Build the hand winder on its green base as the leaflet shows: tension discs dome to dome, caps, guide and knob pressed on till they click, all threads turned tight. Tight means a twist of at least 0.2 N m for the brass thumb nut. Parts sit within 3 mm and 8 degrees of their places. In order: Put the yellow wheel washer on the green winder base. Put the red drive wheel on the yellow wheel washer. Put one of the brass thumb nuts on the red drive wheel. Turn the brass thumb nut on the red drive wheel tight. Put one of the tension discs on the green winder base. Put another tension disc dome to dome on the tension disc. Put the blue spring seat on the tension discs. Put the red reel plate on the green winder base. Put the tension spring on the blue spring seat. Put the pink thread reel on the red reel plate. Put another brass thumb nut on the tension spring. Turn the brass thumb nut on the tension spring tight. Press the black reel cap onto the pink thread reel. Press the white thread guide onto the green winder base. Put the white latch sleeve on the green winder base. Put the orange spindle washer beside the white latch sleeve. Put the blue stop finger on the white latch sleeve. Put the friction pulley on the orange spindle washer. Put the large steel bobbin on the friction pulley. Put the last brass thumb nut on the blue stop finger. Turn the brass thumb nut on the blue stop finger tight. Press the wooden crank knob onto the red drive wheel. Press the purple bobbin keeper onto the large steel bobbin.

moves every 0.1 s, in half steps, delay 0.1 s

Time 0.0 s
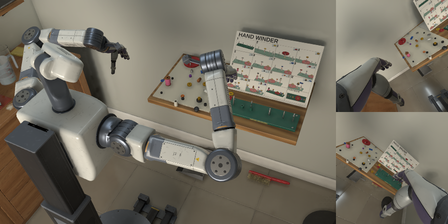C545 R527703486500600500546500589096t515488623i521606624m504606625r487607622l472604602e520701397 L422719558500600500453500412096t515512623i521394624m504394625r487393622l472396602e334685567

hold
R486496502500492500500 L487506504500492500500
R462488505500480500500 L467514512500480500500
R428478509500466500500 L440526521501464498500
R402470511500454500500 L418534528501450498500e450508493
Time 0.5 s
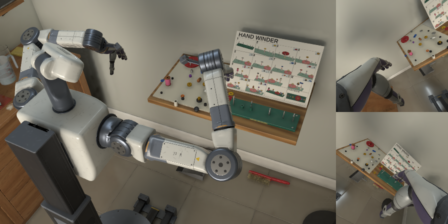C545 R523702487500600500539500592096t515488623i521606624m504606625r487607622l472604602e520700397 L419721560500600500461500408096t515512623i521394624m504394625r487393622l472396602e332685567

R386466512500446500500 L407542534501442498500e442496486
R381464514500440500500 L404542534501438498500e438480480
R384464513499440502500 L405542533501440498500e439470474
R384466513501442503500 L405542533501438498500e444476474
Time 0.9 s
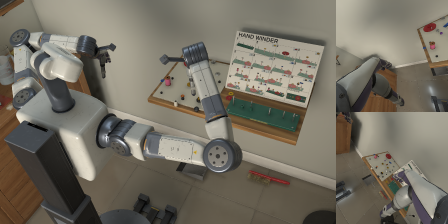C545 R501695489501600500503500600096t515488623i521606624m504606625r487607622l472604602e519691397 L401728566502600501500501400096t515512623i521394624m504394625r487393622l472396602e321685565

R400470512501450503500e496448525 L416536529500448500500e456482476
R420476511499460502500e509476540 L435528523502460501500e467492486
R440482508499470502500e520500553 L453520519502470501500e477496488
R450486506501474503500e523512556 L461520516500472500500e480496490
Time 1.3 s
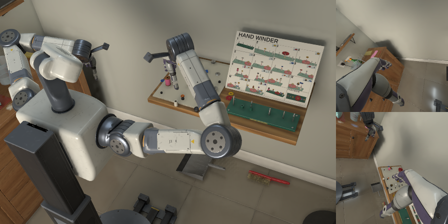C545 R482689492501600500471500596096t515488623i521606624m504606625r487607622l472604602e519680402 L385735572502600502532502405096t515512623i521394624m504394625r487393622l472396602e311681560

R450486506501472503500e521512560 L459520515500472500500e481494488
R436482506499468502500e520506575 L448522519501466498500e474504489
R424478509499464502500e518502590 L438526520501462498500e470516489
R414474510499458502500e514498606 L431530526501456498500
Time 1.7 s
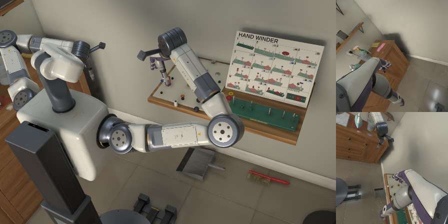C545 R471686493501600500453500588096t515488623i521606624m504606625r487607622l472604602e523682415 L376739575503600503552501414096t515512623i521394624m504394625r487393622l472396602e307681558

R403472514499452502500e507496629 L420536529500450500500
R402470513499450502500e497494640 L411540534500444500500
R412474509500458500500e487488619 L406542535501440498500
R435480505500470500500e484484581 L402544534503438499500
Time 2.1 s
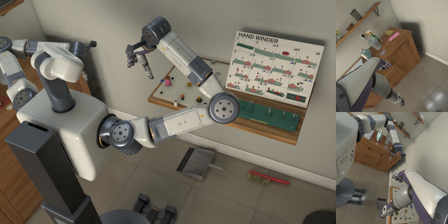C545 R453681495500600500428500569096t515488623i521606624m504606625r487607622l472604602e525681438 L360746581502600504578501437096t515512623i521394624m504394625r487393622l472396602e299687555

R463488502e489488539 L403542532503440499500
L412538527503444499500
L430530523501454498500
L453522517500468500500
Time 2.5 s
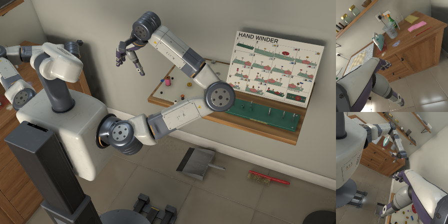C545 R446679496501600500421501562096t515488623i521606624m504606625r487607622l472604602e523679449 L342755587502600506596500473096t515512623i521394624m504394625r487393622l472396602e290693551

L475512510500484500500
hold
hold
hold
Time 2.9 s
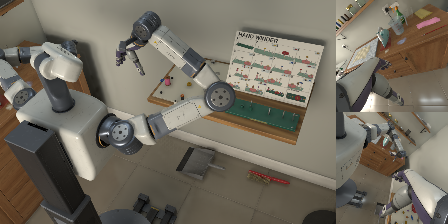C545 R446679496500600500422500562096t515488623i521606624m504606625r487607622l472604602e523679449 L337757589501600506599500483096t515512623i521394624m504394625r487393622l472396602e288695549

hold
hold
B500500498
B501500492
B503500485
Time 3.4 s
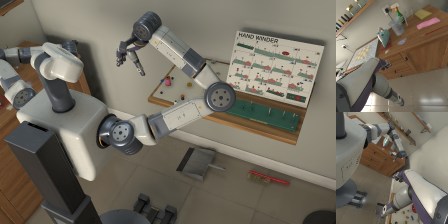C545 R446679496500600500422500562096t515488623i521606624m504606625r487607622l472604602e523679449 L337757589501600506599500483096t515512623i521394624m504394625r487393622l472396602e288695549

B505500477
B506500470
B507500463
B508501456
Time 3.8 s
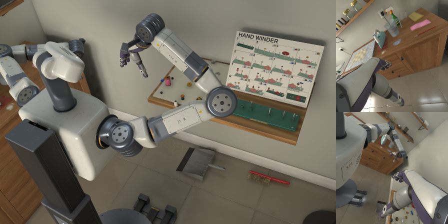C545 R450679493500600500426500567096t515488623i521606624m504606625r487607622l472604602e524679442 L348757594502600506597500477096t515512623i521394624m504394625r487393622l472396602e296695557

B510501449
B511501444
L502500501 B513502439
B514503434
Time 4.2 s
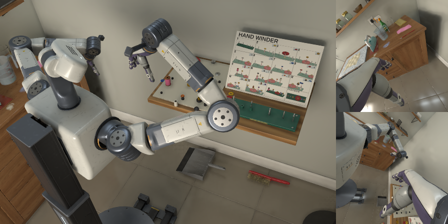C545 R458679487500600500436500577096t515488623i521606624m504606625r487607622l472604602e524679425 L371757601502600506593500463096t515512623i521394624m504394625r487393622l472396602e315695572

B515504429
B516505425
B517507421
B517508420
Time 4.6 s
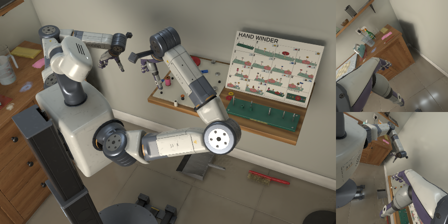C545 R468679477500600500454500589096t515488623i521606624m504606625r487607622l472604602e519679403 L407757607504600505583500444096t515512623i521394624m504394625r487393622l472396602e346695590

B517509416
B517510415
B517511414
B516513414
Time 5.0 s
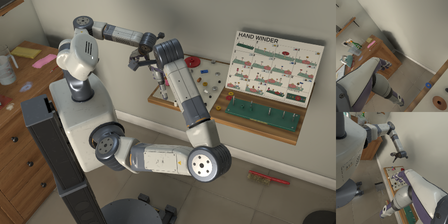C545 R476679464500600500480500598096t515488623i521606624m504606625r487607622l472604602e502679376 L452757605505600504565500424096t515512623i521394624m504394625r487393622l472396602e394695607

B515514415
R497500501 B515514415
B513515417
B510515421
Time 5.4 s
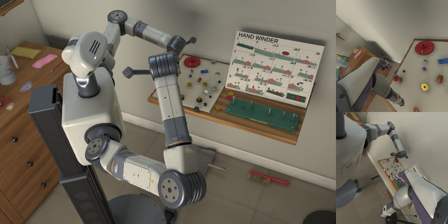C545 R477679453500600500502500600096t515488623i521606624m504606625r487607622l472604602e487679363 L486757596506600503546500411096t515512623i521394624m504394625r487393622l472396602e425695610

B510514422
B509513427
B507514430
B505513435
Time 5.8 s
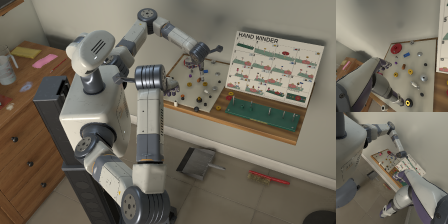C545 R475679441500600500525500597096t515488623i521606624m504606625r487607622l472604602e463679353 L516757579506600502525500403096t515512623i521394624m504394625r487393622l472396602e460695607

B504511440
B503510446
B503509453
B502508459
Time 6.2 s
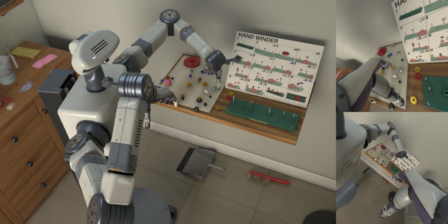C545 R469679433500600500543500590096t515488623i521606624m504606625r487607622l472604602e439679348 L537757560506600500505500400096t515512623i521394624m504394625r487393622l472396602e489695598

B501506465
B501505472
B501504479
B500503487
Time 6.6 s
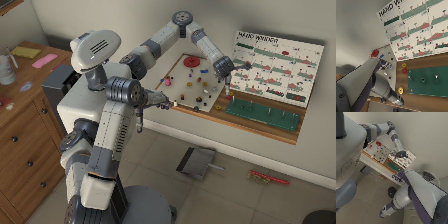C545 R466679430500600500551500586096t515488623i521606624m504606625r487607622l472604602e430679348 L545757550506600500496500400096t515512623i521394624m504394625r487393622l472396602e498695593

B500501494
hold
hold
hold
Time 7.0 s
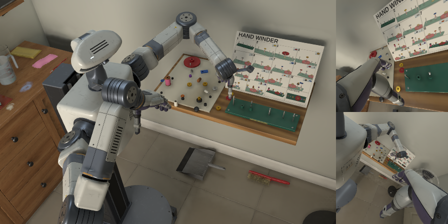C545 R465679429500600500553500585096t515488623i521606624m504606625r487607622l472604602e427679348 L547757547506600500494500400096t515512623i521394624m504394625r487393622l472396602e501695592

Li499500500m500505500r500501500
Li497500500m500529496r500518501l500505503
Li496500500m501553477r501548490l503533506
Li495500500m502553460r502563461l507560489
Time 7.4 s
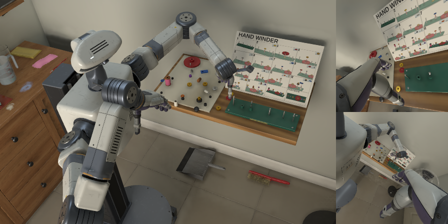C545 R465679429500600500553500585096t515488623i521606624m504606625r487607622l472604602e427679348 L546757547506600500494500400096t515512623i520394624m504403625r488398622l472397603e501695592

Lm502531455r502544449l507558460
Lm501511471r501517457l502530455
Lm500501489r501502480l501505469
Lm500501497l501499491
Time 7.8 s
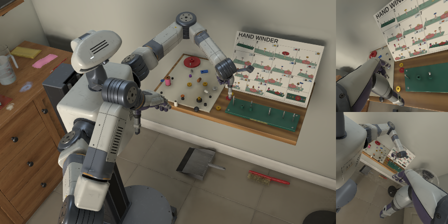C545 R465679429500600500553500585096t515488623i521606624m504606625r487607622l472604602e427679348 L546757547506600500494500400072t515512623i515395624m506456578r490459573l478463572e501695592

Ll501501497
Lr500500499l500500498
Ll500500498
hold
Ll500499499
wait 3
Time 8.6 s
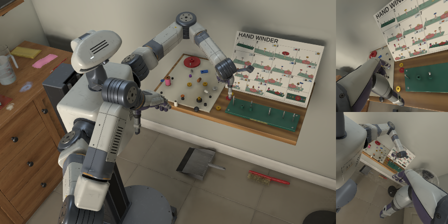C545 R465679429500600500553500585096t515488623i521606624m504606625r487607622l472604602e427679348 L546757547506600500494500400071t515512623i515395624m506457575r490460566l478461559e501695592

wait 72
L503502508500496500500
L504506515500490500500t500495502i500510502
L506508523501484498500t500488501i500517498
L508510529501482498500i500516497
L511514535501478498500t500489499i500513489
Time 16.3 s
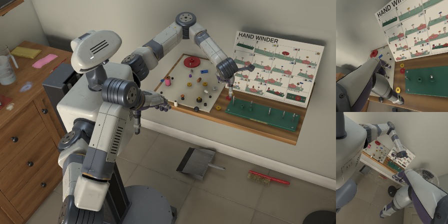C545 R465679429500600500553500585096t515488623i521606624m504606625r487607622l472604602e427679348 L547758550507600500499500400061t515507624i515405625m506457575r490460566l478461559e501696592

L511518539500474500500t500490494i501512485
L512520542501472498500t500488487i501511487
L511522544499472497500t500488484i501509493
L511526544499472497500t501489487i500502498
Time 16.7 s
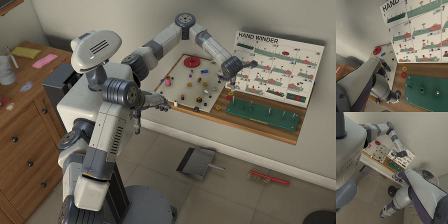C545 R465679429500600500553500585096t515488623i521606624m504606625r487607622l472604602e427679348 L549761557507600501516500401036t516491619i516423609m506457575r490460566l478461559e499698593

L512530547501472498500t500493496i500501500
L513532545501472498500t500496499i501506498m500500498r500500499l501500499
L512536542501474498500t500498499i500503500m500500499r500500499l501500500
L510540539501476498500t501495498i501505499
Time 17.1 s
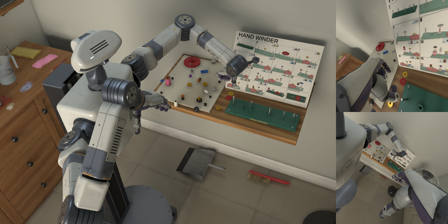C545 R465679429500600500553500585096t515488623i521606624m504606625r487607622l472604602e427679348 L552766566508600503535500406023t516481608i517428607m506457574r490460566l478461559e499700594

L508546538502478501500t502486495i502511496m500500497r500500498l500500498e508504493
L509550531500480500500t500499499i500502500m500500501r500500501l500501500
L507552526500484500500t500502501i499495502r500500501l500500501
L503558521500488500500
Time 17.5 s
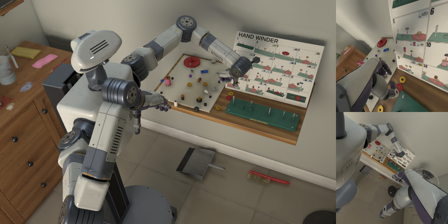C545 R465679429500600500553500585096t515488623i521606624m504606625r487607622l472604602e427679348 L554775573508600505549500413009t517471604i518437605m506457572r490460565l479461558e500701593

L501558516
L502552510i500499500
L501540503
L500522500
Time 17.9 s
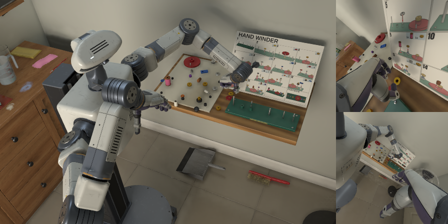C545 R465679429500600500553500585096t515488623i521606624m504606625r487607622l472604602e427679348 L554786577507600505554500416019t517477607i517429608m506457574r490460566l479461560e502704592

hold
L500502500
L500500500
hold
hold
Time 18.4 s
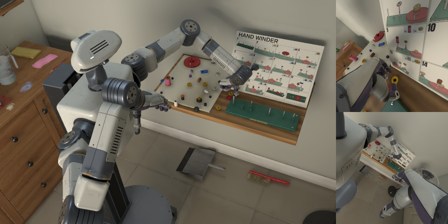C545 R465679429500600500553500585096t515488623i521606624m504606625r487607622l472604602e427679348 L554789577508600505553500415019t517477607i517429608m506457574r490460566l479461560e503705591

hold
L502510501499500502500
L502518501
L502524501
L500522500
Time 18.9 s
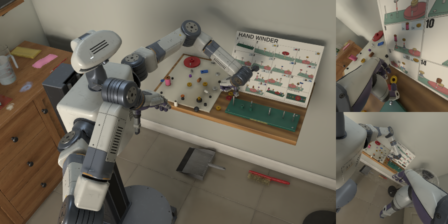C545 R465679429500600500553500585096t515488623i521606624m504606625r487607622l472604602e427679348 L555792577507600505553500415019t517477607i517429608m506457574r490460566l479461560e503705590

L500516500
L500510500
L500504500
hold
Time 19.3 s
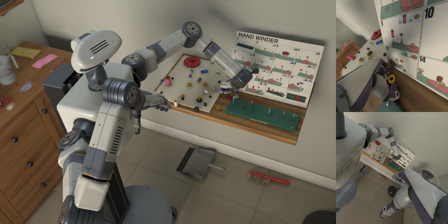C545 R465679429500600500553500585096t515488623i521606624m504606625r487607622l472604602e427679348 L555794577507600505553500415019t517477606i517429608m506457574r490460566l479461560e504707589

Lt500495500i500505500
hold
Li501505500
Li501505500
Li501505500
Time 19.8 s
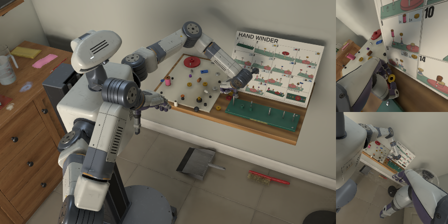C545 R465679429500600500553500585096t515488623i521606624m504606625r487607622l472604602e427679348 L555794577507600505553500415012t517473606i517434608m506457574r490460566l479461560e504707589

Lt500498500i500505500
Lt500501499i500501499
Lt500498498i500503498m500500498r500500498l500500498
Lt501496498i501504498m500500497r500500497
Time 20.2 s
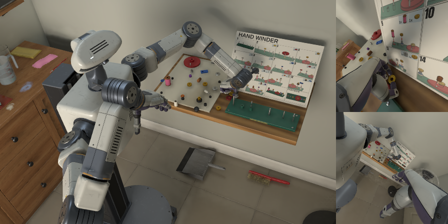C545 R465679429500600500553500585096t515488623i521606624m504606625r487607622l472604602e427679348 L555794577507600505553500415011t517473607i518437608m506457574r490460566l479461560e504707589

Lm500500497l501500497
Lt501495499i501506498m500500497r500500497
Lt500496498m500500497r500500497l501499498
Lm500500497r500500497l501500498
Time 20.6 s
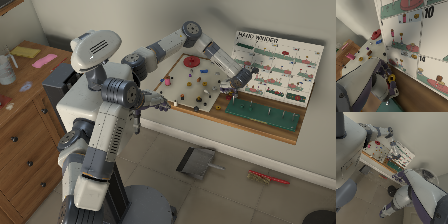C545 R465679429500600500553500585096t515488623i521606624m504606625r487607622l472604602e427679348 L555794577507600505553500415010t518472607i518436608m506457571r490460563l479461557e504707589

Lm500500497r500500497l500500498
L500494500
L500482500m500500497r500499497l500500498
Re502500501 L504466496500508500500e496484504
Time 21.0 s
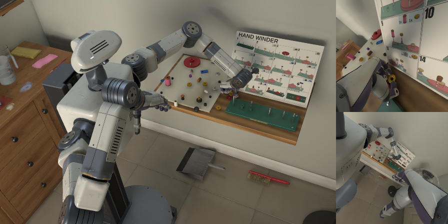C545 R465679429500600500553500585096t515488623i521606624m504606625r487607622l472604602e427679348 L555794577507600505553500415010t518472607i518436608m506457567r490460560l479460554e504706589

L514456485500520500500m500500497r500499498l500499498
L527450473500534500500
L537448463502544501500
L544446453503552499500t499496498m500499499r499499499l500499499
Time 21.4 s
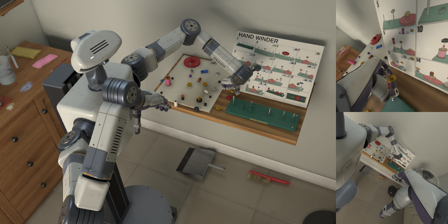C545 R465679429500600500553500585096t515488623i521606624m504606625r487607622l472604602e427679348 L557786574507600504543500410010t518472607i518436608m506457564r490459557l478459552e503703590

L550448445503556499500
L553452439503558499500
L558456435500560500500m500499499r500498499e522478475
L559466431500560500500e522480473
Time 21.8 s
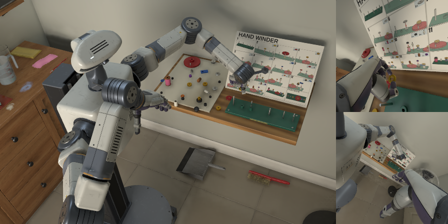C545 R465679429500600500553500585096t515488623i521606624m504606625r487607622l472604602e427679348 L567776564509600502507502400011t517472607i518436608m506456563r490458556l478458551e506700588

L560476430501560498500e524482470
L560490430501560498500
L560500430501560498500
L555510431501558498500
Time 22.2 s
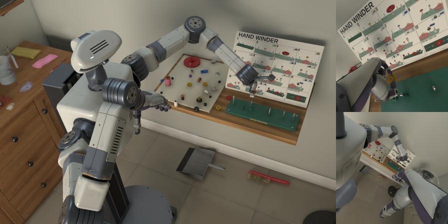C545 R465679429500600500553500585096t515488623i521606624m504606625r487607622l472604602e427679348 L579771550509600499466502406011t517472607i518436608m506455562r490457556l478458551e510697582

L553518435501558498500
L548526441501556498500e515506479
L541528449501550498500e511504483
L529526461499540497500e508506488
